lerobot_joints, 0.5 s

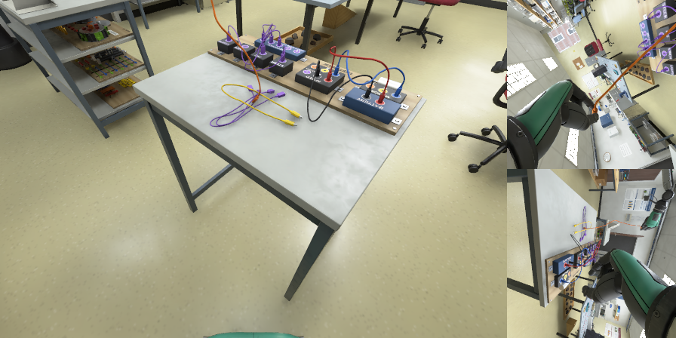R joints 93 100 -69 108 124 -50 -97, 518 -419 223, 76 -14 -64, 18 98 -1, 13, tips 15 27 124, 15 67 125, 6 43 74, -10 40 66, -21 39 59. L joints 117 22 -77 52 66 -39 -60, 809 136 430, 91 35 -24, -35 94 1, 0, tips 14 -36 124, 16 -58 127, 6 -45 64, -10 -43 57, -22 -42 51. Torso joints 199. Base. Head 0 40. Camera 162 0 401, 64 0 -77, 0 -100 0
{"right_j1.pos": 92.8, "right_j2.pos": 99.9, "right_j3.pos": -69.0, "right_j4.pos": 107.6, "right_j5.pos": 124.0, "right_j6.pos": -49.7, "right_j7.pos": -97.0, "right_grip.pos": 14, "right_thumb_x.pos": 15.2, "right_thumb_y.pos": 26.9, "right_thumb_z.pos": 124.4, "right_index_x.pos": 15.0, "right_index_y.pos": 66.5, "right_index_z.pos": 125.2, "right_middle_x.pos": 6.1, "right_middle_y.pos": 43.5, "right_middle_z.pos": 74.2, "right_ring_x.pos": -9.9, "right_ring_y.pos": 40.3, "right_ring_z.pos": 66.1, "right_little_x.pos": -21.4, "right_little_y.pos": 38.5, "right_little_z.pos": 59.2, "left_j1.pos": 116.5, "left_j2.pos": 21.8, "left_j3.pos": -76.7, "left_j4.pos": 52.3, "left_j5.pos": 65.9, "left_j6.pos": -38.8, "left_j7.pos": -59.5, "left_grip.pos": 0, "left_thumb_x.pos": 13.9, "left_thumb_y.pos": -36.0, "left_thumb_z.pos": 124.5, "left_index_x.pos": 15.7, "left_index_y.pos": -57.6, "left_index_z.pos": 126.6, "left_middle_x.pos": 6.2, "left_middle_y.pos": -44.9, "left_middle_z.pos": 64.0, "left_ring_x.pos": -9.9, "left_ring_y.pos": -42.8, "left_ring_z.pos": 56.7, "left_little_x.pos": -21.9, "left_little_y.pos": -41.8, "left_little_z.pos": 51.1, "t1.pos": 199.1, "forward.pos": 0.0, "left.pos": 0.0, "turn_left.pos": 0.0, "pan.pos": 0.0, "tilt.pos": 39.9}

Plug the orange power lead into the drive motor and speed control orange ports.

{"right_j1.pos": 92.8, "right_j2.pos": 99.9, "right_j3.pos": -69.0, "right_j4.pos": 107.6, "right_j5.pos": 124.0, "right_j6.pos": -49.7, "right_j7.pos": -97.0, "right_grip.pos": 14, "right_thumb_x.pos": 15.0, "right_thumb_y.pos": 26.4, "right_thumb_z.pos": 124.1, "right_index_x.pos": 14.7, "right_index_y.pos": 66.6, "right_index_z.pos": 125.2, "right_middle_x.pos": 5.7, "right_middle_y.pos": 43.6, "right_middle_z.pos": 73.6, "right_ring_x.pos": -10.2, "right_ring_y.pos": 40.5, "right_ring_z.pos": 65.3, "right_little_x.pos": -21.0, "right_little_y.pos": 38.6, "right_little_z.pos": 59.0, "left_j1.pos": 115.8, "left_j2.pos": 24.2, "left_j3.pos": -75.6, "left_j4.pos": 48.9, "left_j5.pos": 66.4, "left_j6.pos": -40.4, "left_j7.pos": -61.6, "left_grip.pos": 0, "left_thumb_x.pos": 15.7, "left_thumb_y.pos": -46.6, "left_thumb_z.pos": 120.8, "left_index_x.pos": 17.3, "left_index_y.pos": -46.7, "left_index_z.pos": 123.1, "left_middle_x.pos": 6.1, "left_middle_y.pos": -44.8, "left_middle_z.pos": 64.0, "left_ring_x.pos": -10.0, "left_ring_y.pos": -42.9, "left_ring_z.pos": 56.9, "left_little_x.pos": -21.4, "left_little_y.pos": -41.5, "left_little_z.pos": 51.3, "t1.pos": 199.1, "forward.pos": 0.1, "left.pos": 0.1, "turn_left.pos": 0.0, "pan.pos": 0.2, "tilt.pos": 39.8}
